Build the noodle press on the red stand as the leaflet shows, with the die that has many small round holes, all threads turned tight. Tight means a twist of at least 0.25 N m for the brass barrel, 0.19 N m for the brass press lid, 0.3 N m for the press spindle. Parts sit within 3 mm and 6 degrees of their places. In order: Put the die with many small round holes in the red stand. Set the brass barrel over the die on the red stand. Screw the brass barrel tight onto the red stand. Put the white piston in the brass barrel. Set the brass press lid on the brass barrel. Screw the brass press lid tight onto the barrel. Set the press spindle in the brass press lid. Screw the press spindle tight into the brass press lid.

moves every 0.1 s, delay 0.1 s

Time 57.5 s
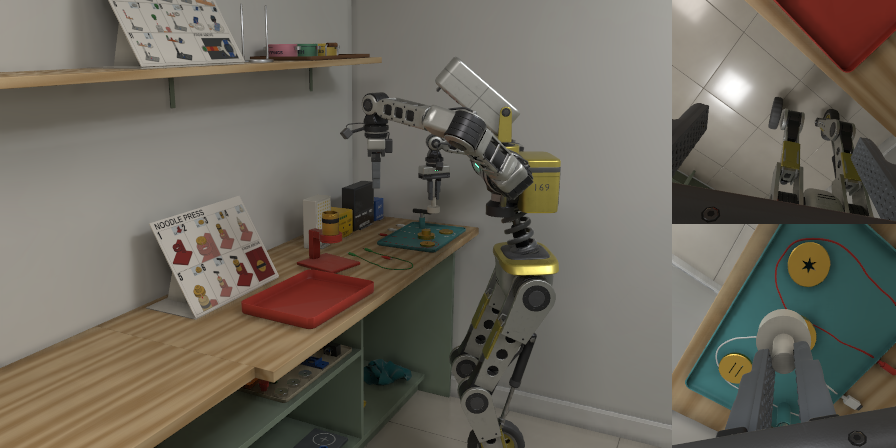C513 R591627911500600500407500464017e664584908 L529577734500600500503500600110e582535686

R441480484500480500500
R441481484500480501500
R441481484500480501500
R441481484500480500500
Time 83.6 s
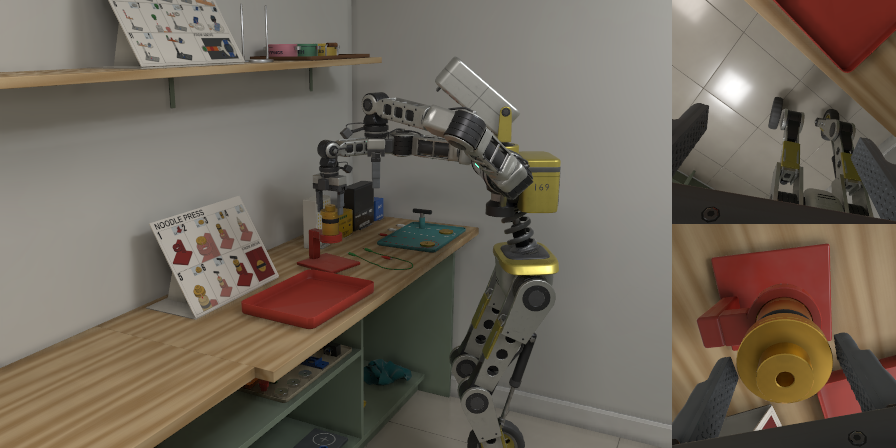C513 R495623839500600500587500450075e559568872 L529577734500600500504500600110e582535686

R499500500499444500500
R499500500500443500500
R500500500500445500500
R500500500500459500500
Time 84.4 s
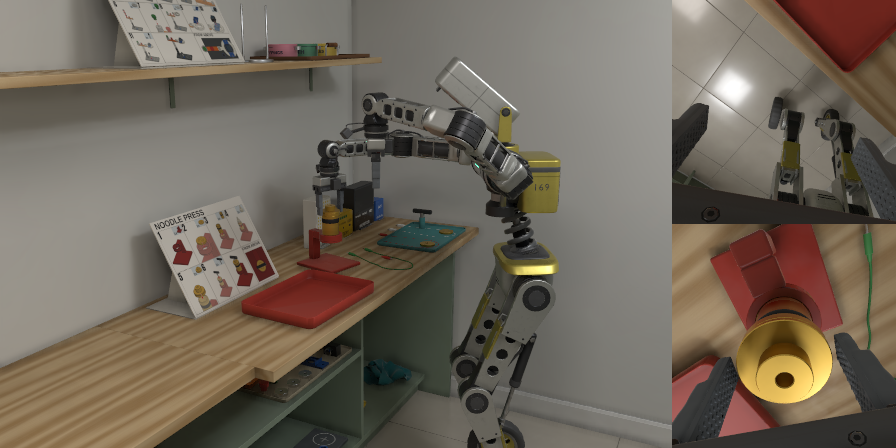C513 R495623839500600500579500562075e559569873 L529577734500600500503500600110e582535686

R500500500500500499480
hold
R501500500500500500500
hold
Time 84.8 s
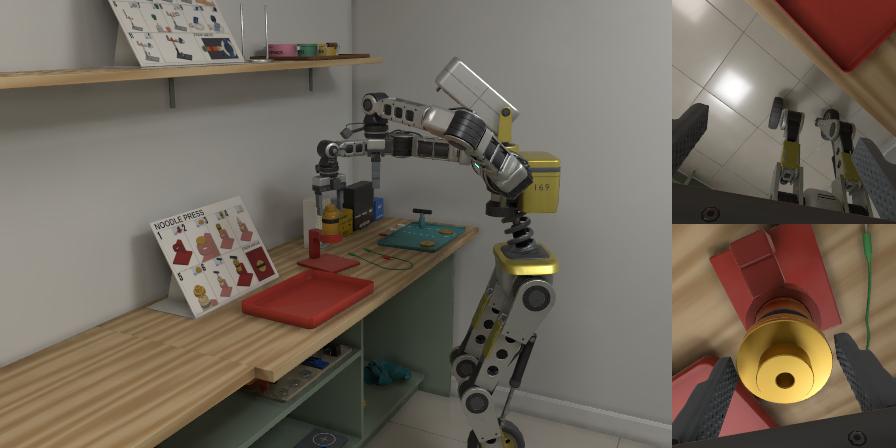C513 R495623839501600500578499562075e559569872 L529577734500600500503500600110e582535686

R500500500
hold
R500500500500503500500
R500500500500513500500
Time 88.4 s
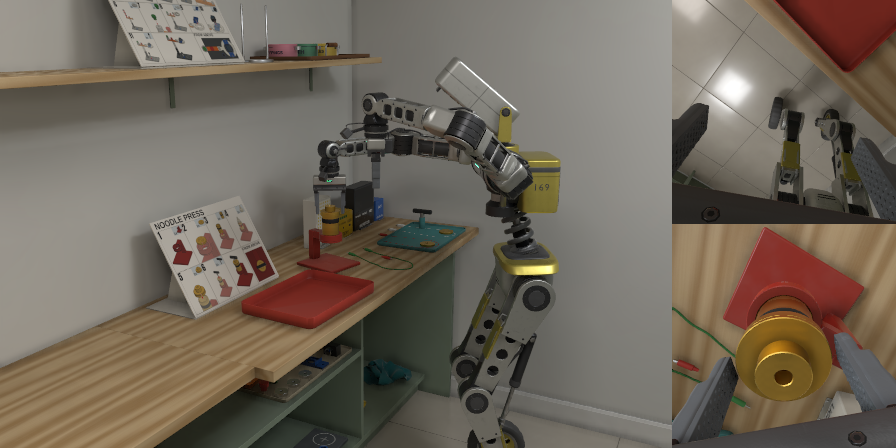C513 R495623839500600500400500491075e559568873 L529577734500600500503500600110e582535686

R500500500500443500500
R500501500500443500500e499499499
R500500500500443500500
R500499500499444500500
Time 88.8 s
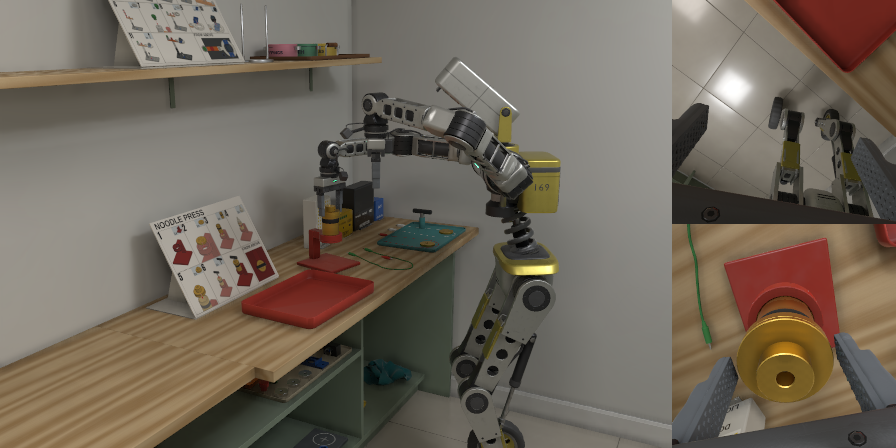C513 R495623839500600500440500420075e559568873 L529577734500600500503500600110e582535686

R500500500499444500500
R500501500500443500500
R500500500500443500500
R500500500500443500500
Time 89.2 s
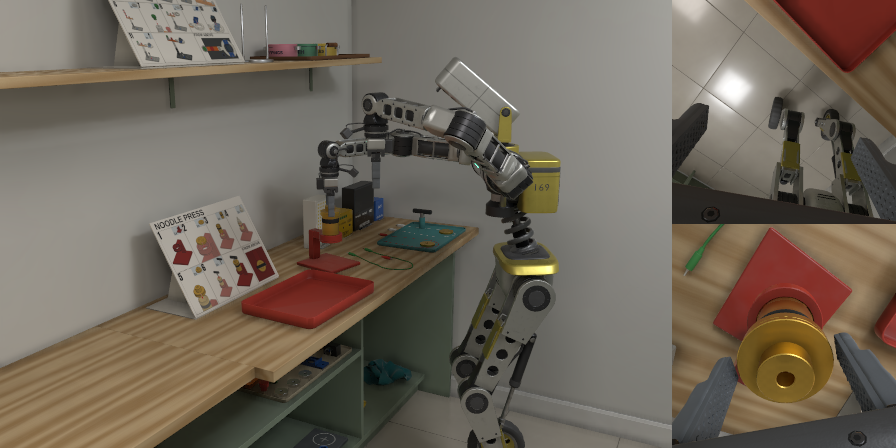C513 R495623839500600500520500402075e559569873 L529577734500600500503500600110e582535686

R500500500499444500500
R500500500499444500500
R500500500500444500500
R500500500500443500500
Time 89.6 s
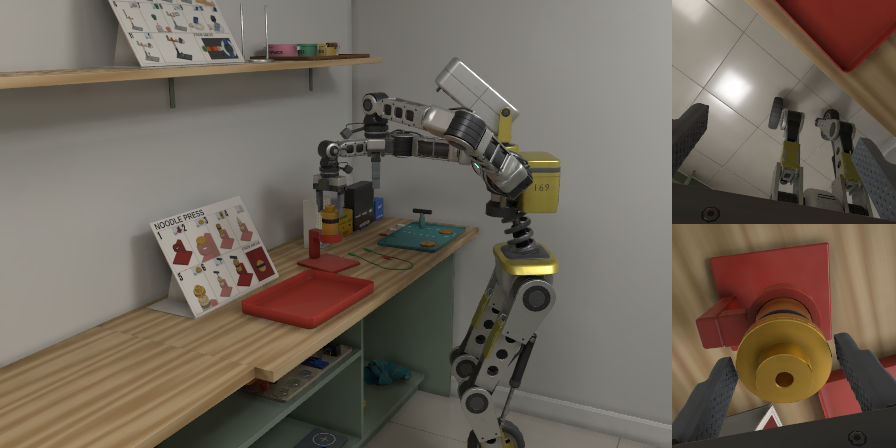C513 R496623839500600500591500459075e559569873 L529577734500600500503500600110e582535686

R500500500500443500500
R500500500499443500500
R500500500499446499500
R500500500500459500500
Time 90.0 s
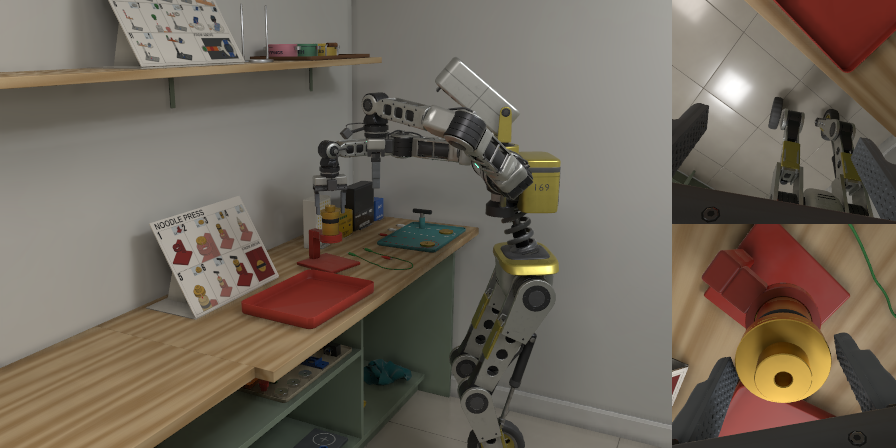C513 R495623839500600499595500531075e559570873 L529577734500600500503500600110e582535686

R500500500500474500500
R500500500500487500500
hold
hold
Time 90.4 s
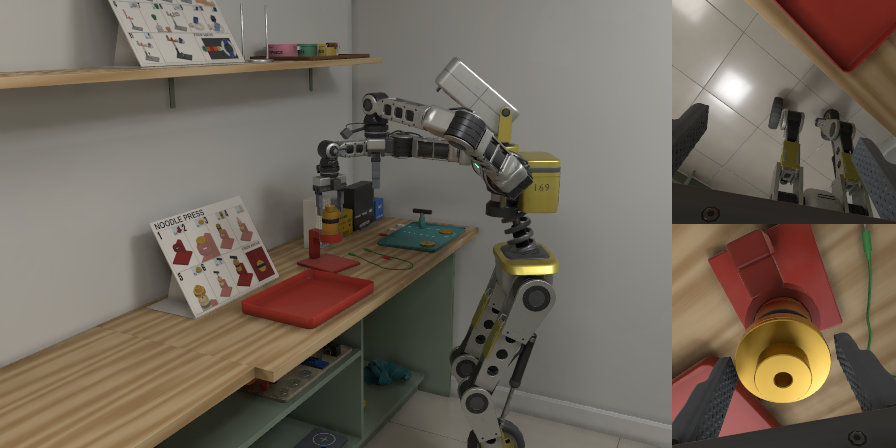C513 R495623839500600500579500561075e559570873 L529577734500600500503500600110e582535686

hold
R500500500500500500480
hold
hold
hold
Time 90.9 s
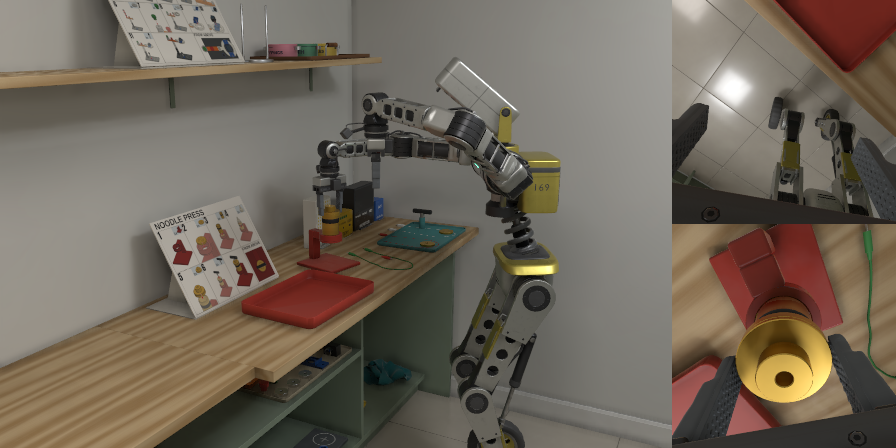C513 R495623839500600500579500561066e559570873 L529577734500600500503500600110e582535686

R500500500500508500500
R500500500500521500500
R500500500500534500500
R500500500501545500500e500495499
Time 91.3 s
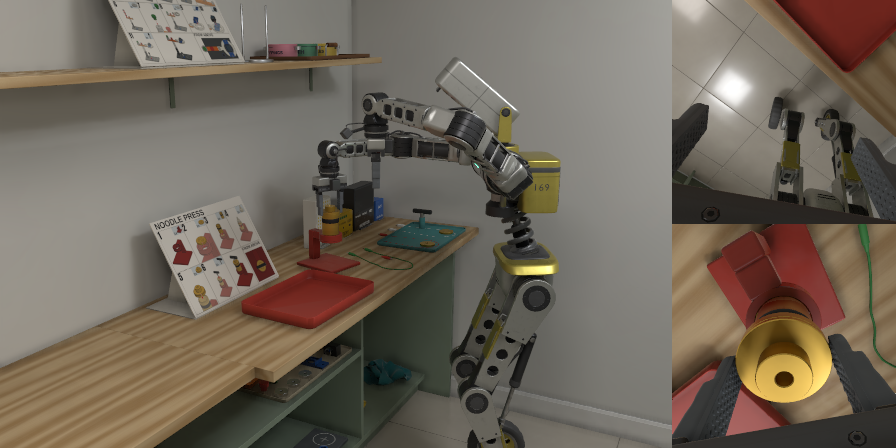C513 R495623839500600500587500549067e559570873 L529577734500600500503500600110e582535686

R500500500501551500500
R500500500500553500500
R500500500500553500500
R500500500500553500500
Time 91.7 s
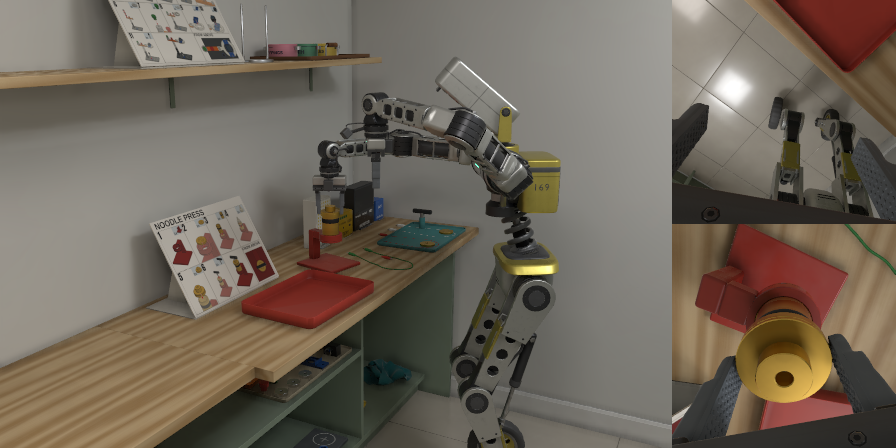C513 R495623839500600500598500480067e559569873 L529577734500600500503500600110e582535686

R500500500501553500500
R500500500501554500500
R500500500501554500500
R500500500501553500500
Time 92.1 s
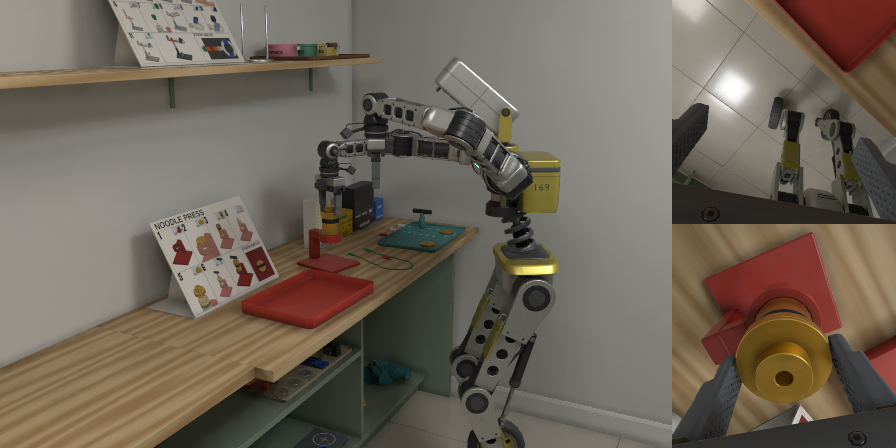C513 R495623839500600500554500416067e559569873 L529577734500600500503500600110e582535686

R500500501501553500500
R500500501501553500500
R500500501501553500500
R500500500501554500500
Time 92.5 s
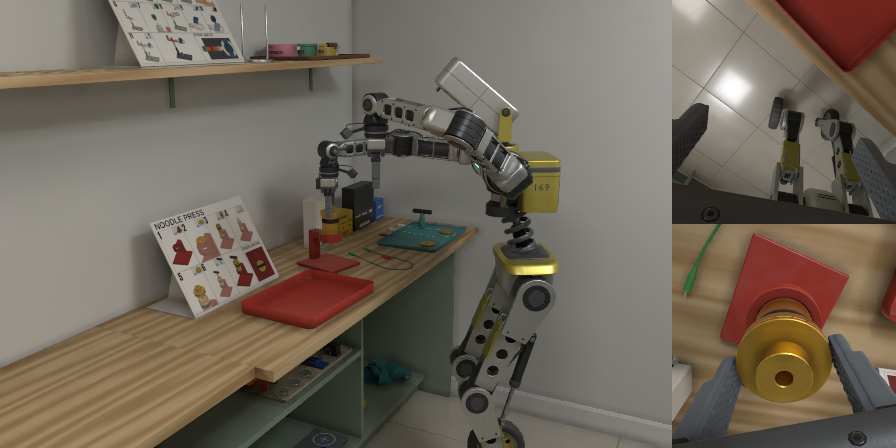C513 R495623839500600499479499402067e559569873 L529577734500600500503500600110e582535686

R500500500501554500500
R500500501501553499500e501495499
R500500501501549499500
R500500501501541499500
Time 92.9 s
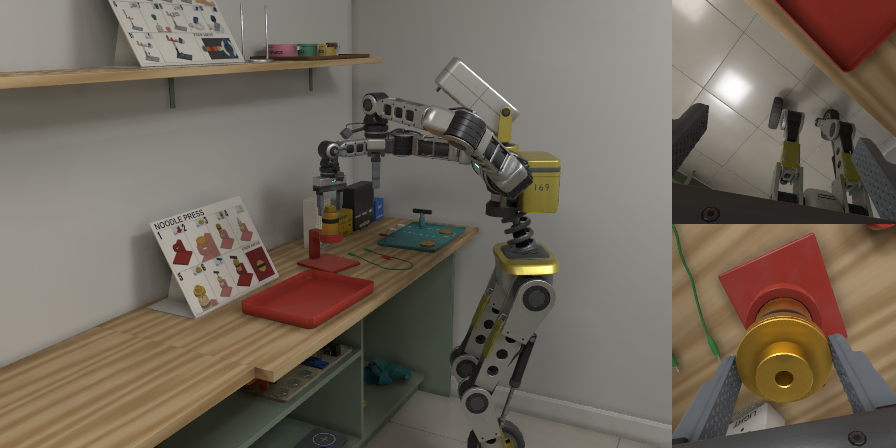C513 R495623839500600499415499447067e559568873 L529577734500600500503500600110e582535686

R500500501501531499500
R500500501501521499500
R500500501501516499500
R500500500501515499500
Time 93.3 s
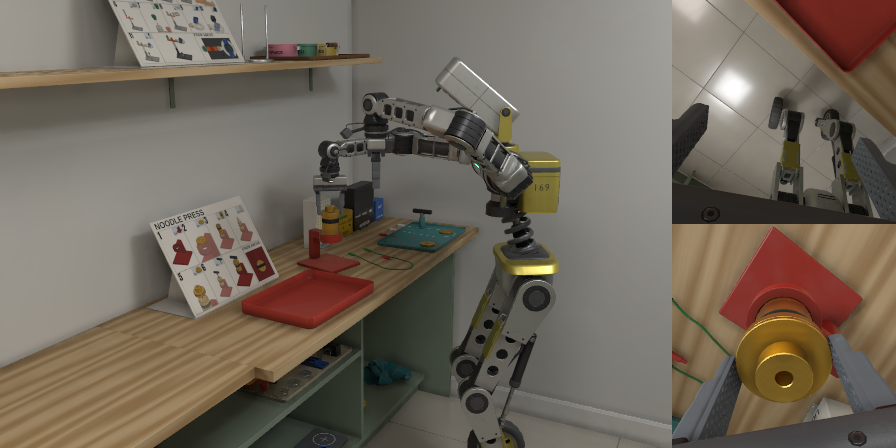C513 R495623839499600499400499492067e559567873 L529577734500600500503500600110e582535686

R500500500501515499500
R500500501500514499500
R500500501500512499500
R500500501500509499500
